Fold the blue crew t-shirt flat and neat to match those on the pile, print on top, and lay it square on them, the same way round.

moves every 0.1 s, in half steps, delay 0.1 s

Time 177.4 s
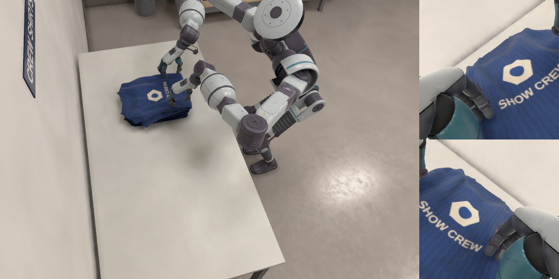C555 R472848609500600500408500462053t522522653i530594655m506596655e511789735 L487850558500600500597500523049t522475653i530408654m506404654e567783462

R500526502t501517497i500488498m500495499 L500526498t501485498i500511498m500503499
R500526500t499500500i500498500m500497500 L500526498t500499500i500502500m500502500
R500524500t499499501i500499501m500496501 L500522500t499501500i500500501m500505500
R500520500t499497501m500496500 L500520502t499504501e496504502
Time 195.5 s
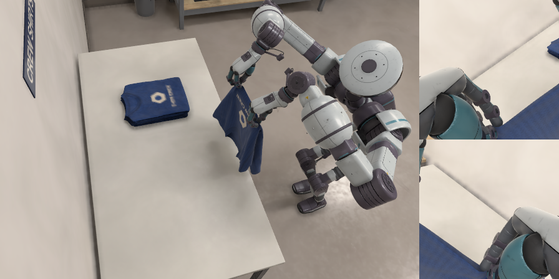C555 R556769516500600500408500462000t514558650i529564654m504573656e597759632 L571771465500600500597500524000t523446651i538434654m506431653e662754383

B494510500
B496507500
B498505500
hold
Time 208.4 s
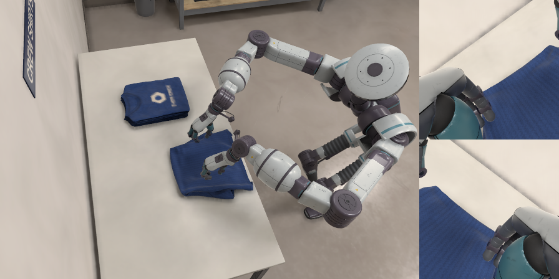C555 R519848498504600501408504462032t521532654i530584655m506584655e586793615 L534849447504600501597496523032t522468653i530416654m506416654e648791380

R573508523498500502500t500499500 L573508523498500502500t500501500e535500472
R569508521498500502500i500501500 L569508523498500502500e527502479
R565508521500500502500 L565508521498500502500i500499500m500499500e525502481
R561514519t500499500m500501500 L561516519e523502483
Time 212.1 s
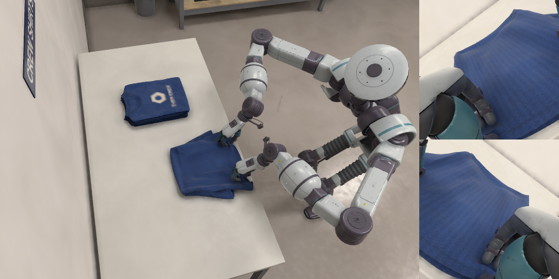C555 R553873509500600500408500461010t523546650i530575652m506578653e595806634 L569874458500600500597500523009t522453650i530426652m506422653e661805370

R496500498t502518492i500487495m500494498 L496500498t502483493m500506499
R496500498t502519492i500485495m500495499 L496500498t502482493i499514495m500506499
R496500498i499484494m500495499 L494500498t502481493i499516495m500507499
R496500496t502520491i499483494m500495499 Lt502480492i499517494m500507498
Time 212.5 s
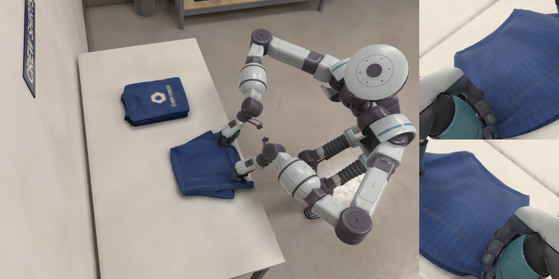C555 R553873508500600500408500461000t523553648i530572652m506570651e595806633 L568874457500600500597500524000t523447648i530428652m506428651e661805370

R494500496t502521491i499482494m501495499 L496502500t502479491i500519493m500507498
Rt503522491i500481493m501495499 L496502498t503478490i500520493m500507498
R496502498t503523490i500480492m500494498 L494502498
R494502498i500479492 L494502498t502476490i498520492m501506498
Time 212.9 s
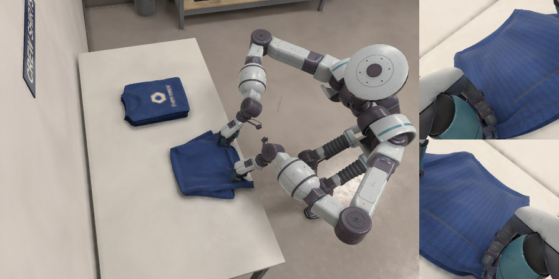C555 R552873508500600500408500461000t522553649i529571653m506568652e595806633 L567874457500600500597500524000t523447649i531428653m506432651e660805370

R494502498t503524489m500494498 L494502500t502475489i498521491
R496502498 Lm501506498
Rt503525489i500478491m501494498 L496502498t503475488i500522491
hold
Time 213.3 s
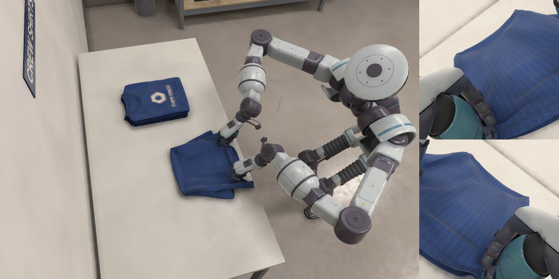C555 R551873508500600500408500461000t522554650i530571654m506566651e594806632 L566874457500600500597500523000t522447650i528428654m506433652e660805370

R498504500t503525488 Li501523491
Rt504523489i496479491m500493497 Lt504474488m500506497
L500502500
Lt503473488m500507497
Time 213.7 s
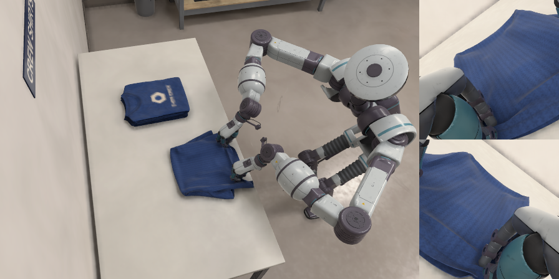C555 R551873508500600500408500461000t521558649i532569654m506566652e594806632 L566874457500600500597500523000t523447650i529429654m506433652e660805370

Rt505523489i499478490m501492496 Li499523490
hold
Lt503473487
R500502500i497478490 Li502524490
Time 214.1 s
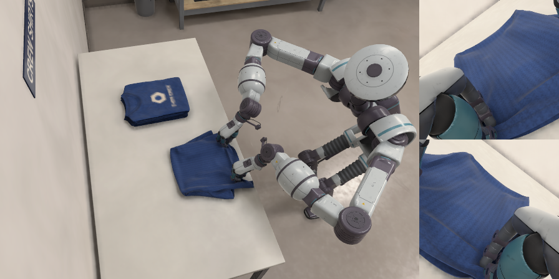C555 R550873508500600500408500461000t521558649i532569654m505565652e594806632 L566874457500600500597500523000t521447651i526428654m506434652e660805370

R498492500 L498492498i503524490
R496480500e500482500 L496480498
R492464500t506523489 L494464496m501507497
R492454498 L494454496e500474500
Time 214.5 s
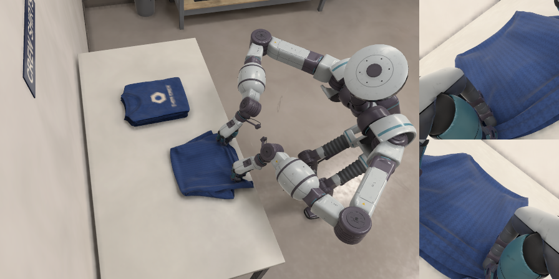C555 R550871508500600500408500461000t519558649i525569654m505566653e594804632 L565872457500600500597500523000t523447651i530428654m506435652e660804370

R490448496 L490446496e500470500
R486442497 L486442497t502472487i498524490e498470502
R478436493i504477490m501491496 L480436495e496470504
R474434491 L476436493e494468506
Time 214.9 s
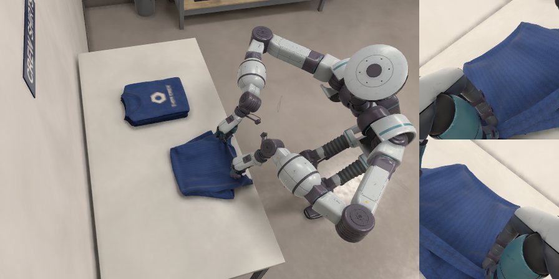C555 R548860507500600500408500461000t519558649i525569654m505566653e594799632 L563861456500600500597500524000t524447651i530428655m506436652e660798370

R468430489 L468430489i500525489m501506497e492466508
R464430490t507524488 L463428488e490464510
R461432488 L461432488e489466513
R457430486 L457430488
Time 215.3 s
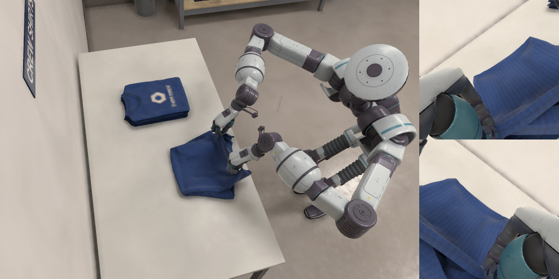C555 R541846505501600500408500461000t519558649i525569654m505565653e593793629 L557847454500600500597500523000t523447651i524428654m506436652e658792372

R455434486 L455434486
R455442486 L455440486
R451442486500502502500 L451442486
R451446484 L451446486m500506497
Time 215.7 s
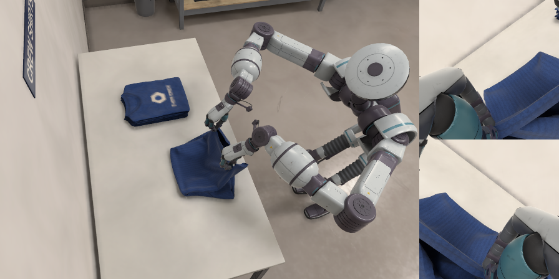C555 R532832503501600500408501461000t519558649i525569654m505565653e591787624 L548833451500600500597500524000t523447651i525428654m506436652e655786375

R451450484 L451450484e481476521
R453454484e493492482 L453454484e483474521
R455460486e493482472 L457460486
R459466488 L459466488
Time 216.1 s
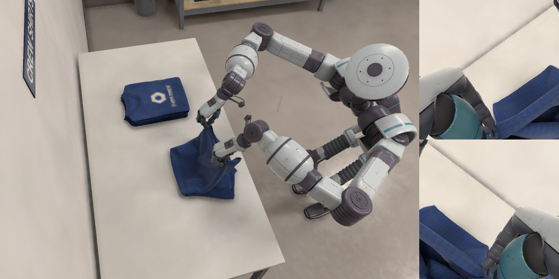C555 R522821499500600500407500462000t519558649i525569654m505565653e588783617 L537823448501600500597499524000t523447651i525428654m506436652e651781380

R465470488 L466470492
R472478491 L472478491
R482486495 L482488495
hold
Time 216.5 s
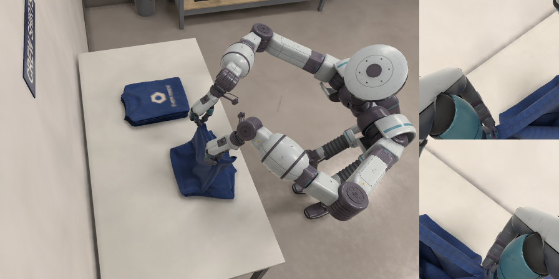C555 R515816497500600500407500462000t519558649i525569654m505565653e587780611 L530817446501600500597499524000t523447651i525428654m506436652e647779384

hold
hold
hold
L500500500
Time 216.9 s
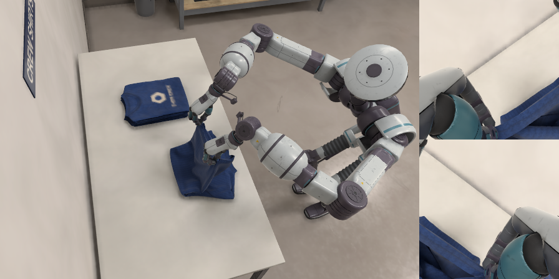C555 R514815497500600500407500462000t519558649i525569654m505565653e587780611 L529816446500600500597500524000t523447651i525428654m506436652e647779384

hold
hold
hold
hold
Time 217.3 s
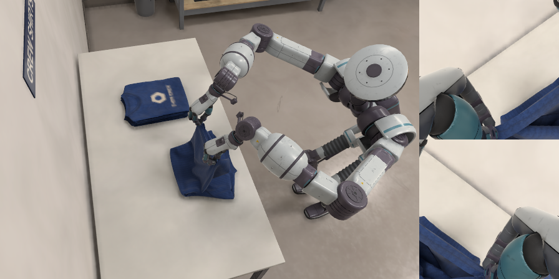C555 R514815497500600500407500462000t519558649i525569654m505565653e587780611 L529816446500600500597500524000t523447651i525428654m506436652e647779384

hold
hold
hold
hold
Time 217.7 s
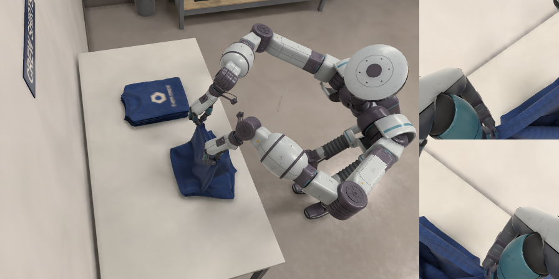C555 R514815497500600500407500462000t519558649i525569654m505565653e587780611 L529816446500600500597500524000t523447651i525428654m506436652e647779384

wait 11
R498488500 L498486498
R494474498 L494474498
R492460496 L492460498e496478510
R492458496 L492458498e495476512
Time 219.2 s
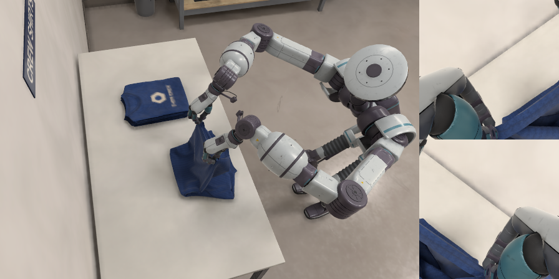C555 R513811497500600500407500462000t519558649i525569654m505565653e587779610 L528813445500600500597500524000t523447651i525428654m506436652e646778385

R494462498 L494458498e496480510
R494468498 L494470498e496486508
R494482498 L496482500
R498492498
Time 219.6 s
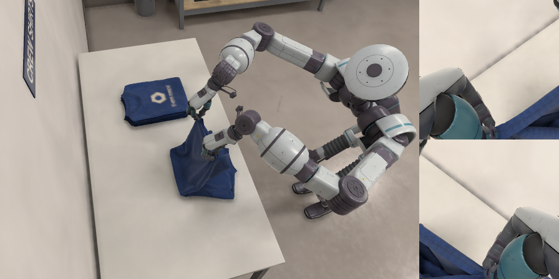C555 R511804496500600500407500462000t519558649i525569654m505565653e586776608 L527805445500600500597500524000t523447651i525428654m506436652e646774387

hold
hold
hold
hold
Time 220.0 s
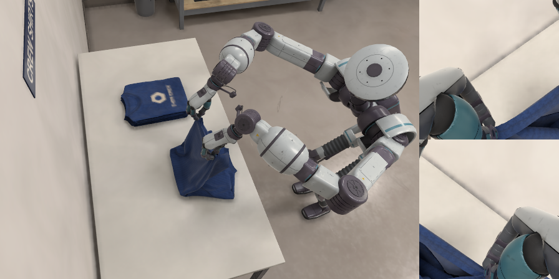C555 R511804496500600500407500462000t519558649i525569654m505565653e587775607 L527805445500600500597500524000t523447651i525428654m506436652e646774387

B506500500
B517499500
B531499500
B543499500
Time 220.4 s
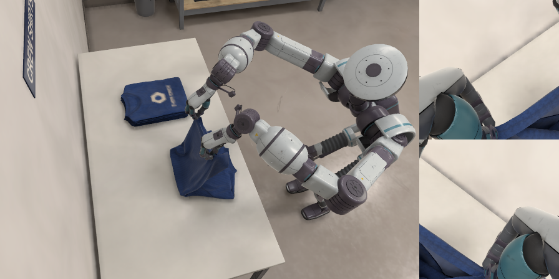C555 R509802495499600500407499462000t519558649i525569654m505565653e584775607 L524803444499600500597501524000t523447651i525428654m506436652e643774386

B553499499
B560498499
R498500500 B564498499
B566498500
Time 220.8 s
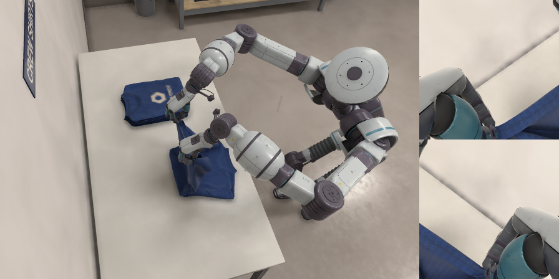C555 R485804490500600500407500462000t519558649i525569654m505565653e564775601 L500805438500600500597500524000t523447651i525428654m506436652e623774381

B566498499
B563498499
B558499499
B550499500
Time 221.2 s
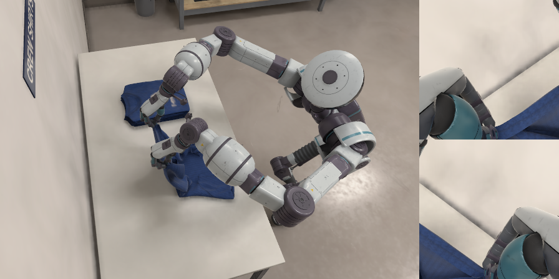C555 R458804483500600500407500463000t519558649i525569654m505565653e538775595 L473805432500600500597500523000t523447651i525428654m506436652e596774374

B539499500
B527499500
B515499500
hold
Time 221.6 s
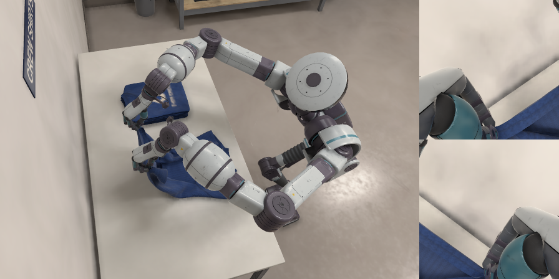C555 R443804479500600500407500463000t519558649i525569654m505565653e521775590 L458806428501600500597499523000t523447651i525428654m506436652e579774370

hold
hold
hold
hold
